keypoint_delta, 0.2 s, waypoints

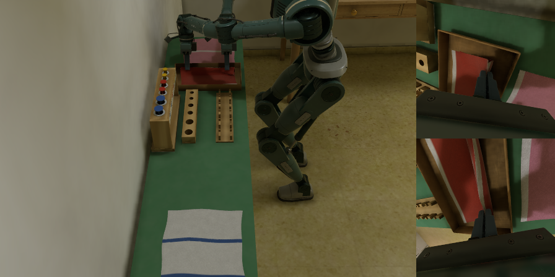R 39 1152 1664, 0 95 -31, 2 31 95, 2. L -143 1152 1675, -2 95 -31, 3 31 95, 2. Base. Camera 1195, -3 69 72, 100 4 0

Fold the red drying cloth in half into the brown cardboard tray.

R500509508500499495500502504 L500510508500500502499497494 B500500500
